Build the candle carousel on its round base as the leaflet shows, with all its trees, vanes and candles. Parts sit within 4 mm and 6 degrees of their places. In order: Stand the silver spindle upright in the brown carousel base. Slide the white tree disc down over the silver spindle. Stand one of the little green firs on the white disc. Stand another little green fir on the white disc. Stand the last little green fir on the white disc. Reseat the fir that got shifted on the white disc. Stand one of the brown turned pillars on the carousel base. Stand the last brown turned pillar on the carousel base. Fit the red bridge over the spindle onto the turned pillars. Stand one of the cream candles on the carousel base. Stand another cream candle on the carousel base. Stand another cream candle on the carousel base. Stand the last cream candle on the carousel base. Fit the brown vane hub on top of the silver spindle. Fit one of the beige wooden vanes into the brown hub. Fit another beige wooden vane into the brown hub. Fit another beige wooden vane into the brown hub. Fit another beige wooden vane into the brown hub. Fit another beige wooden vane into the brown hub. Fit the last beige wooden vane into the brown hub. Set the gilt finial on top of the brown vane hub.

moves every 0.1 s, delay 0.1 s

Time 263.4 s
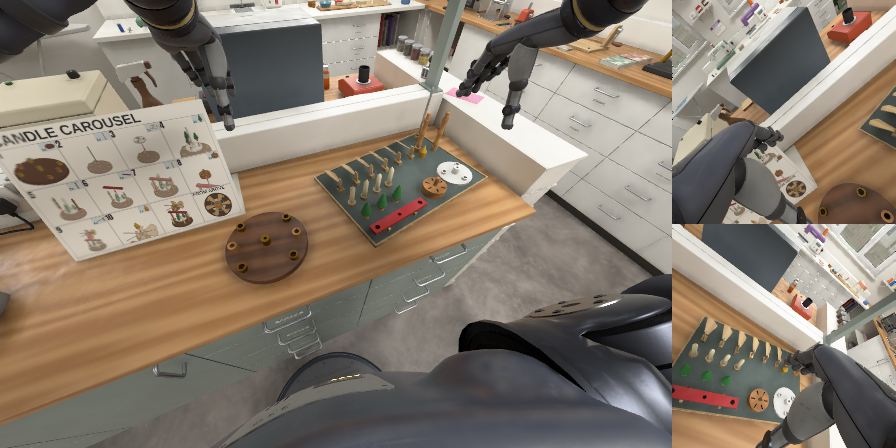C554 R565548351500600501471500596096t515488623i521606624m504606625r487607622l472604602e628521273 L455546347500600500529500404096t515512623i521394624m504394625r487393622l472396602e397523281 E484553

hold
B500500502
B500500507
B500500514
B500500521
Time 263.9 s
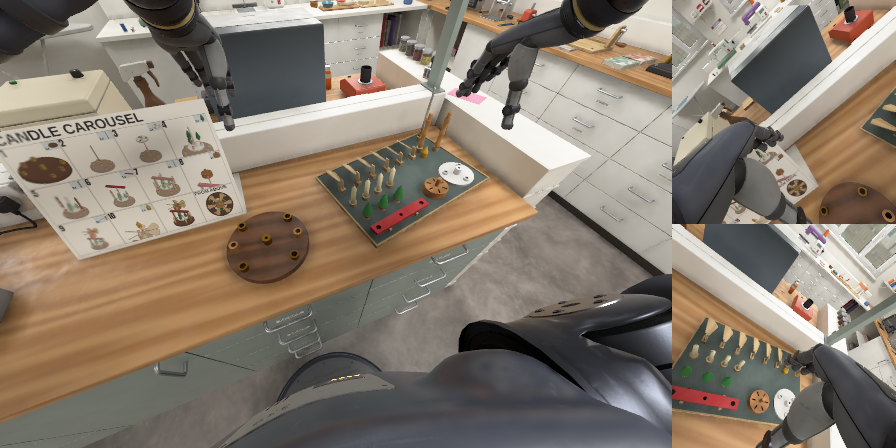C554 R565548351500600501471500596096t515488623i521606624m504606625r487607622l472604602e628521272 L455546347500600500529500404096t515512623i521394624m504394625r487393622l472396602e397523282 E484553

B500500528
R498500500 L498500499 B500500535
B500500541
B500500547
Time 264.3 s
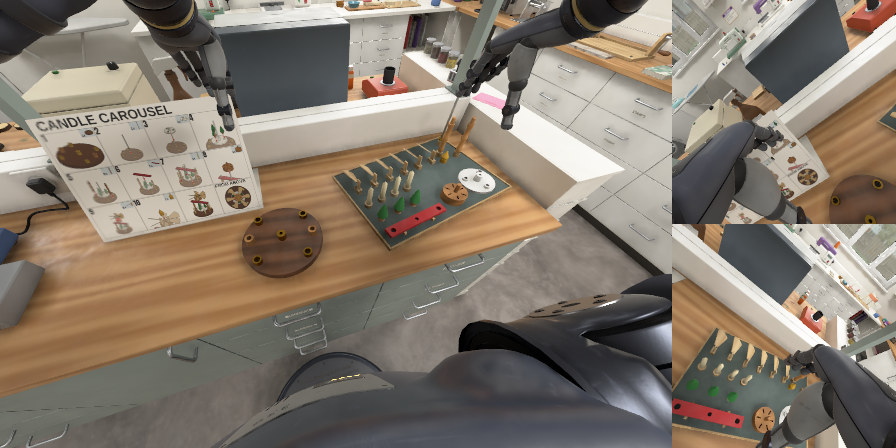C554 R565548351500600500471500596096t515488623i521606624m504606625r487607622l472604602e628521271 L455546347500600500529500404096t515512623i521394624m504394625r487393622l472396602e398523283 E484553

R499499500 B500500552
B500500557
B500500562
B500500567
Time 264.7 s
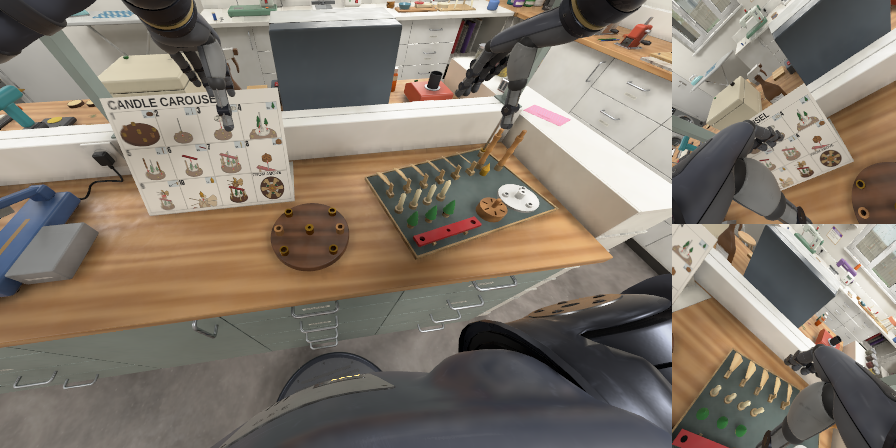C554 R564548351500600500471500596096t515488623i521606624m504606625r487607622l472604602e628521270 L455546346500600500529500404096t515512623i521394624m504394625r487393622l472396602e398523284 E484553

R499500500 B500500572
B500500575
B500500578
L499500499 B500500580
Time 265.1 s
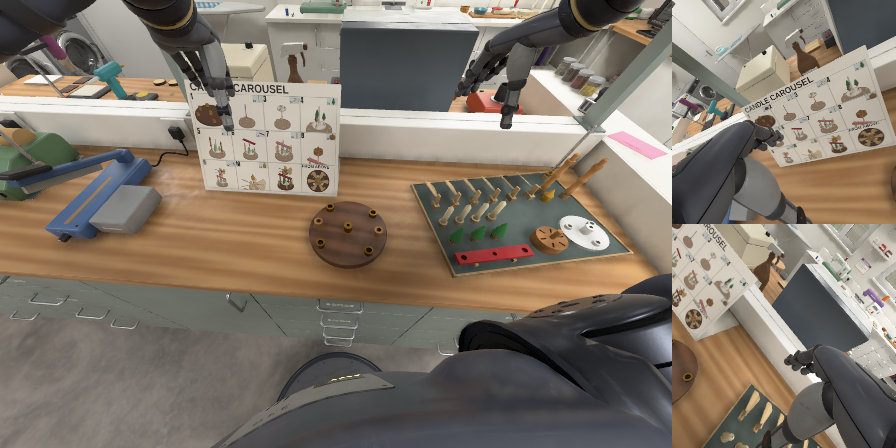C554 R564548351500600500471500596096t515488623i521606624m504606625r487607622l472604602e629520269 L455546346500600500529500404096t515512623i521394624m504394625r487393622l472396602e398523284 E484553

B500500582
B500500584
B500500585
B500500585
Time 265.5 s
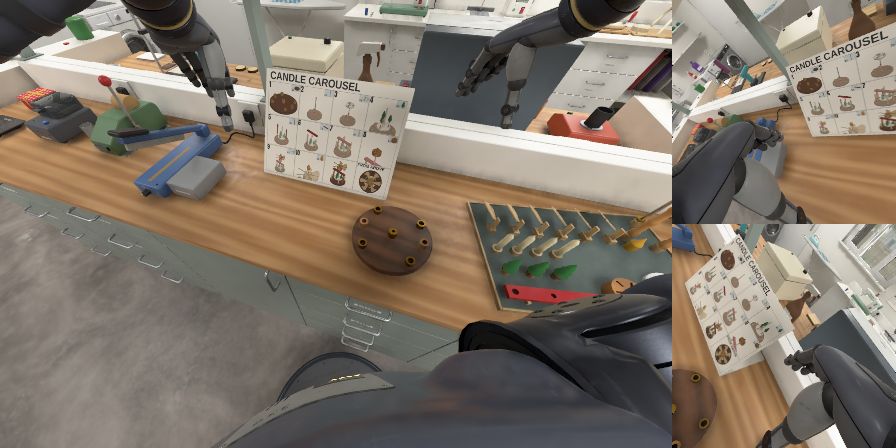C554 R564548351500600500471500596096t515488623i521606624m504606625r487607622l472604602e629520269 L454546346500600500529500404096t515512623i521394624m504394625r487393622l472396602e398524284 E484553

B500500584
B500500584
B500500583
B500500581
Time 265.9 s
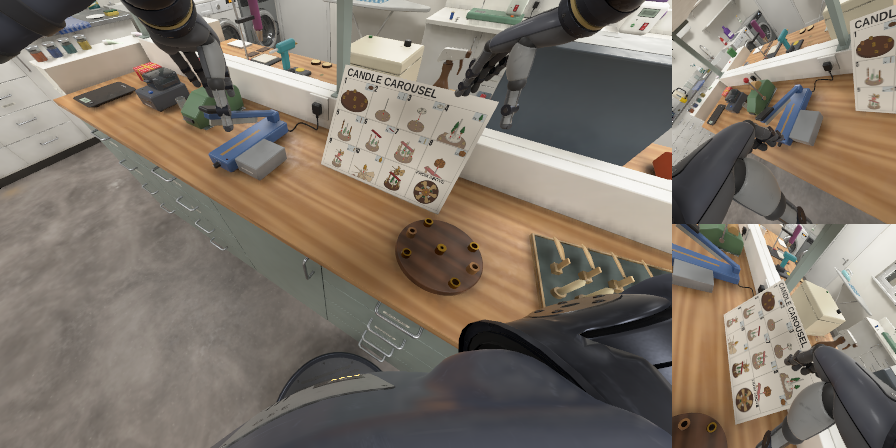C554 R564548351500600500471500596096t515488623i521606624m504606625r487607622l472604602e629520269 L454546346500600500529500404096t515512623i521394624m504394625r487393622l472396602e398524284 E484553

B500500577
L500499500 B500500574
B500500571
B500500567
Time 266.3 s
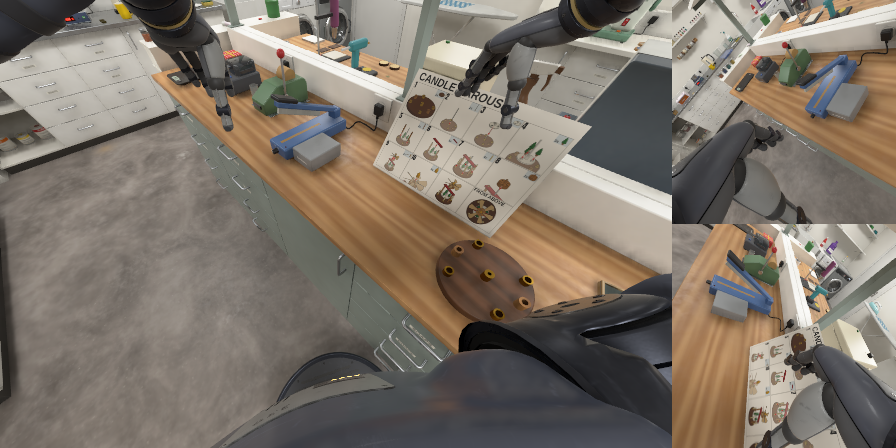C554 R564548351500600500471500596096t515488623i521606624m504606625r487607622l472604602e629520270 L454546347500600500529500404096t515512623i521394624m504394625r487393622l472396602e398524284 E484553

B500500562
B500500557
B500500551
R501500499 L501500500 B500500546
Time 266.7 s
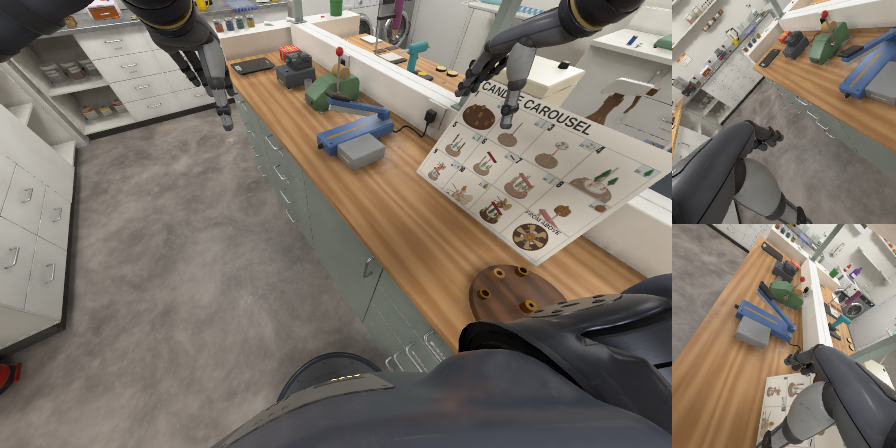C554 R564548351500600500471500596096t515488623i521606624m504606625r487607622l472604602e628520271 L454546347500600500529500404096t515512623i521394624m504394625r487393622l472396602e398524283 E484553

B500500540
B500500534
B500500526
R501500500 L501500500 B500500520
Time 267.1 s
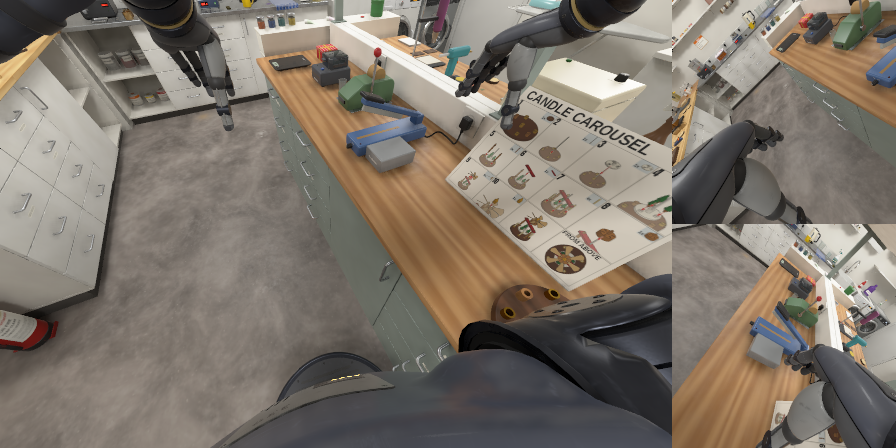C554 R565548351500600500471500596096t515488623i521606624m504606625r487607622l472604602e628521272 L454546347500600500529500404096t515512623i521394624m504394625r487393622l472396602e397524282 E484553

B500500513
R502500499 L502500500 B500500507
B496500501
B486500499
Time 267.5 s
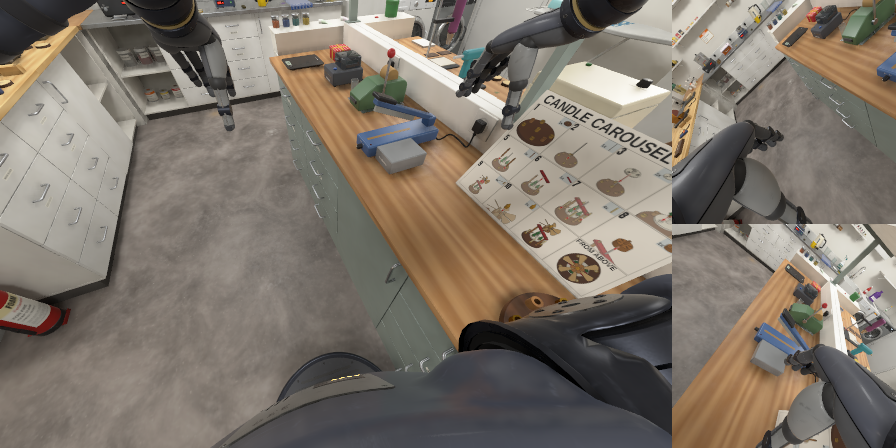C554 R565548351500600500471500596096t515488623i521606624m504606625r487607622l472604602e628521273 L455546347500600500529500404096t515512623i521394624m504394625r487393622l472396602e397524281 E484553

B474500499
B462500500
B452500500
B444500500
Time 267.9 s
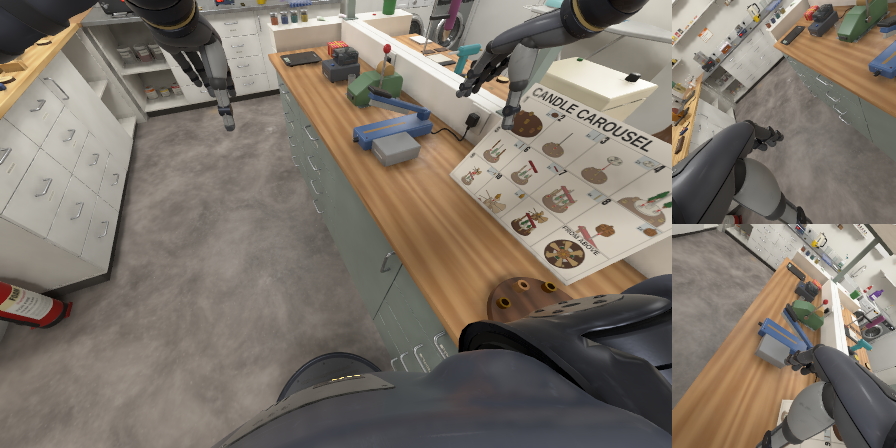C554 R565548351500600500471500596096t515488623i521606624m504606625r487607622l472604602e627521275 L455546347500600499529499404096t515512623i521394624m504394625r487393622l472396602e396523283 E484553

B439500500
B436500500
B436500500
B438500500
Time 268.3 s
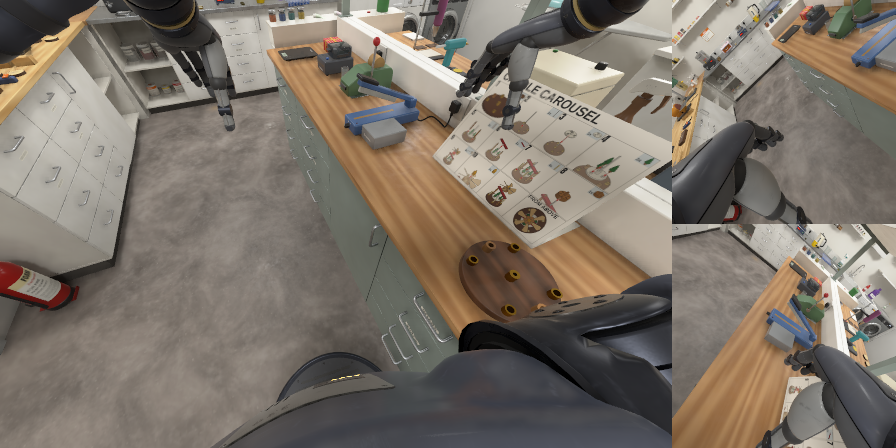C554 R565548351500600500471500596096t515488623i521606624m504606625r487607622l472604602e627521276 L455546347500600500529500404096t515512623i521394624m504394625r487393622l472396602e396523285 E484553

B443500500
L499500501 B450500500
B460500500
B471500500
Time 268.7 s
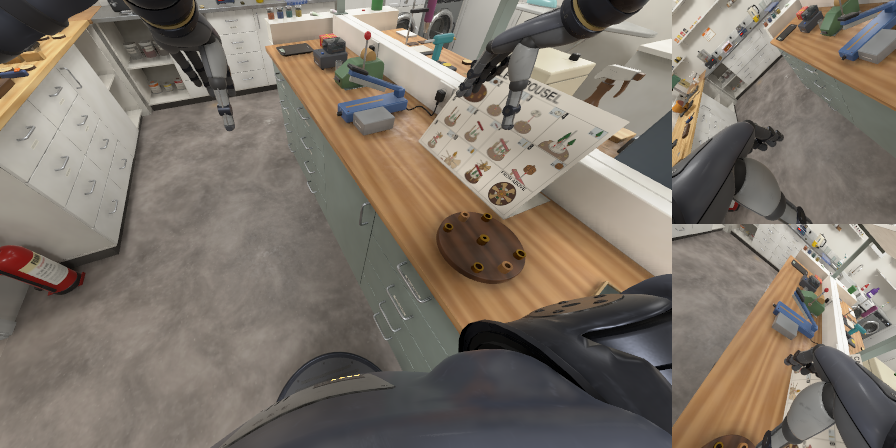C554 R565547351500600501471499596096t515488623i521606624m504606625r487607622l472604602e627522276 L455546347500600500529500404096t515512623i521394624m504394625r487393622l472396602e396524284 E484553

B483500500
B494500498
B500500491
R499501503 B501500481
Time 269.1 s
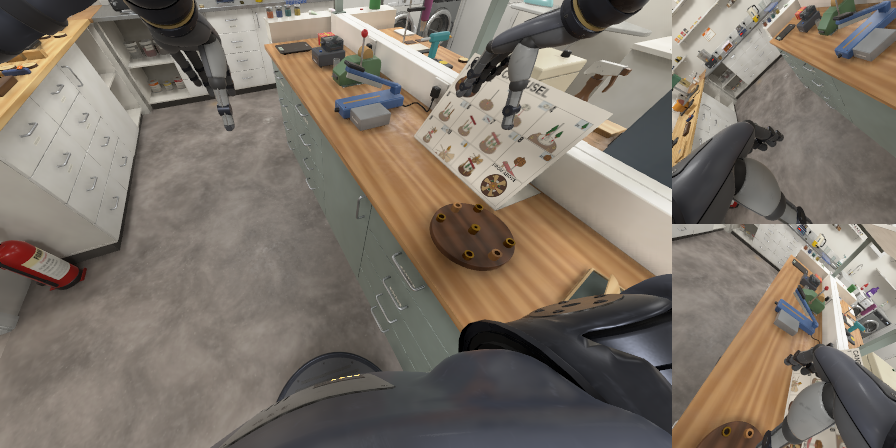C554 R565547351500600501471499596096t515488623i521606624m504606625r487607622l472604602e628522274 L455546347500600500529500404096t515512623i521394624m504394625r487393622l472396602e397524282 E484553

B501500469
L503499498 B500500458
R503499498 B500500449
L502500500 B500500441
